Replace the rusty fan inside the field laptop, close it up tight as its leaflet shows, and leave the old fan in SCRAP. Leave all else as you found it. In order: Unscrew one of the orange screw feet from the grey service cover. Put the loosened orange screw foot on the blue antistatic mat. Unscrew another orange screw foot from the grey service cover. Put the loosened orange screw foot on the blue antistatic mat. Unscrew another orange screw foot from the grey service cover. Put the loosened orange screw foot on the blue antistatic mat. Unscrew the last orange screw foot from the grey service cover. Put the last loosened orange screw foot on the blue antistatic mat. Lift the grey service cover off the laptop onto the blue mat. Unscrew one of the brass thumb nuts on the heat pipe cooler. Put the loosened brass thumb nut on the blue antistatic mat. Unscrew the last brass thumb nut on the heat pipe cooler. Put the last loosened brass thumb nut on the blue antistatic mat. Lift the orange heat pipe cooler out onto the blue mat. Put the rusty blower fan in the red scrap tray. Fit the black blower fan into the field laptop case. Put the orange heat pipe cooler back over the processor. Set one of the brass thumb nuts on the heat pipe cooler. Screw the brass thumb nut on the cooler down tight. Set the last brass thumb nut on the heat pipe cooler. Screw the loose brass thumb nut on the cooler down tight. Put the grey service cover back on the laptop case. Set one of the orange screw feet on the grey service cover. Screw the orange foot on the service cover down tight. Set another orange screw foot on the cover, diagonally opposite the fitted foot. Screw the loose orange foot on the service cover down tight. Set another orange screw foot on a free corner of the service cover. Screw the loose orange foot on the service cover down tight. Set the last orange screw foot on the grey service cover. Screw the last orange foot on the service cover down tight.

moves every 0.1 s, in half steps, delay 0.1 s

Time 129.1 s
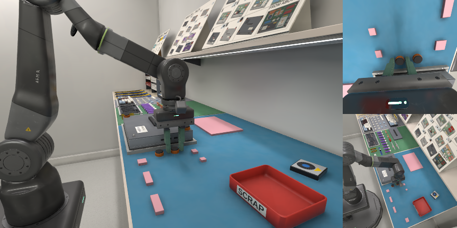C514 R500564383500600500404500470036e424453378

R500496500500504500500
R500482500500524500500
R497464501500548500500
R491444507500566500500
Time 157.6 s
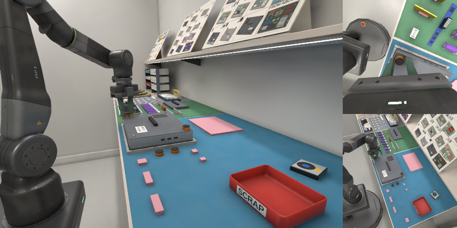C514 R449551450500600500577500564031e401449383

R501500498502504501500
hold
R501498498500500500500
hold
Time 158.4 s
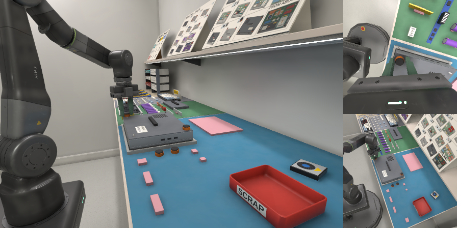C514 R449552449500600500574500567025e401449383

R501498498500402500500
R501498498500382500500
R503498499500378500500
R502498501500378500500
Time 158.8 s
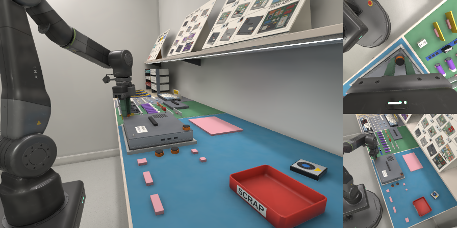C514 R449552449500600500504500600025e401449383

R502498501500378500500
R502498501500378500500
R502498501500378500500
R502498501500378500500
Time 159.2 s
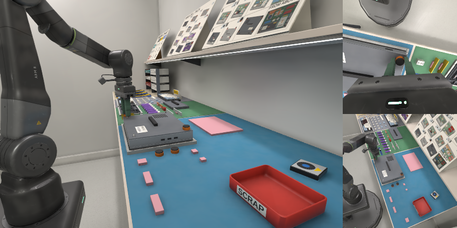C514 R449551449500600500425500566025e401449383

R502498501500378500500
R502498501500378500500
R499498502500378500500
R499498502502378501500
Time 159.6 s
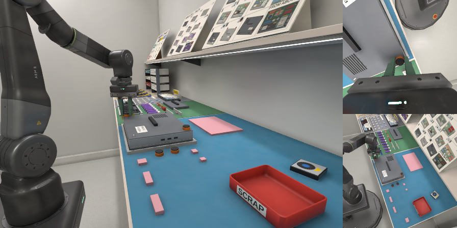C514 R449551449500600499402500482025e401449383

R499498502502378501500
R499498502502378501500
R499498502500378500500
R499498502500378500500
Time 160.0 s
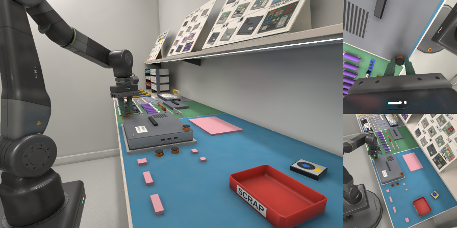C514 R449551449500600500452500412025e401449383

R500498500500378500500
R498496499499378502500
R498494499499378502500
R500496500500378500500
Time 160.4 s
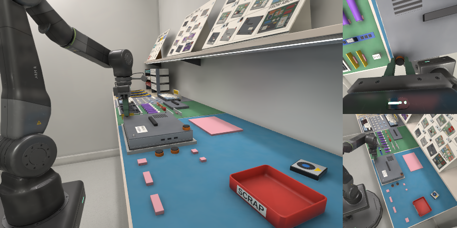C514 R449551449500600499539499408025e401449383

R500496500502386501500
R499498497500428500500
R499498497500472500500
hold
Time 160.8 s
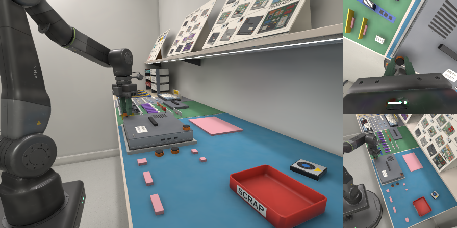C514 R449550449500600500581500442025e401449383

hold
R504488495500532500500
R507476486500562500500
R520478462500580500500
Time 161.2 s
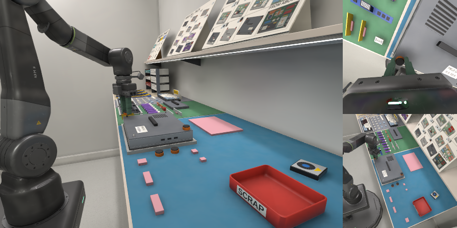C514 R449548448500600500567500426025e400449381

R532488439500588500500
R544496418500592500500
R549502405500592500500
R553504400498592499500
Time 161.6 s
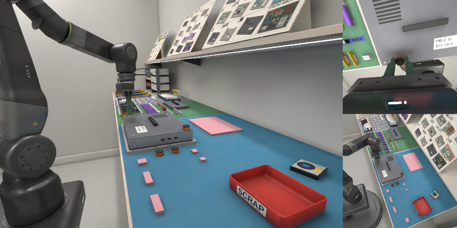C514 R458547432500600501507501400025e398448374

R555504399498592499500
R554504396498592499500
R555504394498592499500
R557504395498590499500
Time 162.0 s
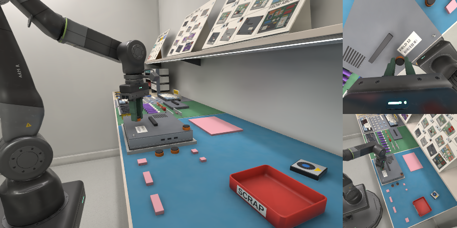C514 R469548411499600501442500418025e397448371

R556504397498590499500
R556504397498592499500
R556504397498592499500
R555504401498592499500
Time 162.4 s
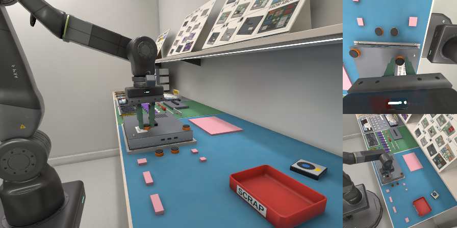C514 R481549389500600501404500473025e400448372

R551508406498592499500
R544520418498592499500
R536532434498592499500
R524544456497592501500
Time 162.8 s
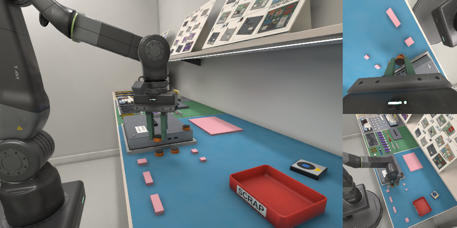C514 R490553372500600501408500540025e410449373

R516550474498590499500
R507546487498588499500
R501536496500580500500
R500524500500550500500
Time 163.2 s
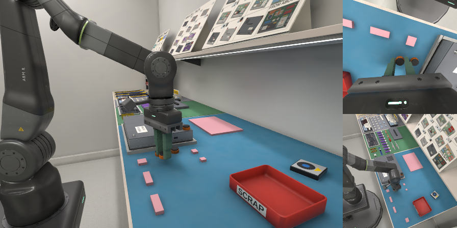C514 R493562368500600500450500587025e417450373

R498514499
hold
hold
hold
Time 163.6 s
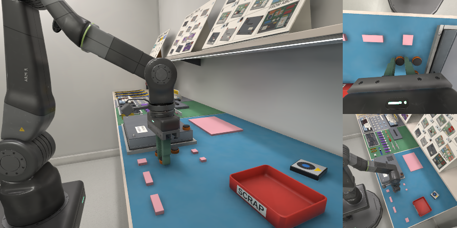C514 R493564368500600500457500590025e418451373

hold
hold
R499500502
hold
R497500501
hold
hold
R500498500500500500511
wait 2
